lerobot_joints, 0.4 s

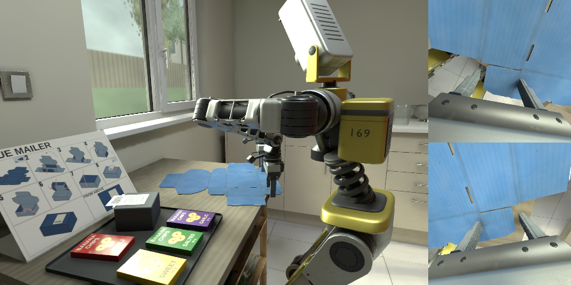R joints 87 61 -108 103 -92 70 7, 415 -294 15, -3 5 -100, 57 -82 -6, 80. L joints 91 -1 -114 115 -104 66 -26, 249 -55 13, 4 -6 -100, 57 -82 7, 81. Torso joints 383. Base. Camera -179 835 403, 61 -77 -20, -79 -62 -3
{"right_j1.pos": 87.3, "right_j2.pos": 61.1, "right_j3.pos": -108.2, "right_j4.pos": 102.6, "right_j5.pos": -92.4, "right_j6.pos": 69.8, "right_j7.pos": 6.7, "right_grip.pos": 73, "left_j1.pos": 91.0, "left_j2.pos": -0.7, "left_j3.pos": -114.2, "left_j4.pos": 115.4, "left_j5.pos": -103.9, "left_j6.pos": 66.2, "left_j7.pos": -25.6, "left_grip.pos": 74, "t1.pos": 382.5, "forward.pos": 0.0, "left.pos": 0.0, "turn_left.pos": 0.0}

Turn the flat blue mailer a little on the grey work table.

{"right_j1.pos": 87.8, "right_j2.pos": 61.2, "right_j3.pos": -107.7, "right_j4.pos": 105.7, "right_j5.pos": -92.4, "right_j6.pos": 70.7, "right_j7.pos": 9.4, "right_grip.pos": 73, "left_j1.pos": 91.6, "left_j2.pos": -1.9, "left_j3.pos": -112.3, "left_j4.pos": 112.7, "left_j5.pos": -101.4, "left_j6.pos": 67.0, "left_j7.pos": -27.9, "left_grip.pos": 74, "t1.pos": 382.5, "forward.pos": -0.2, "left.pos": 0.0, "turn_left.pos": 0.0}
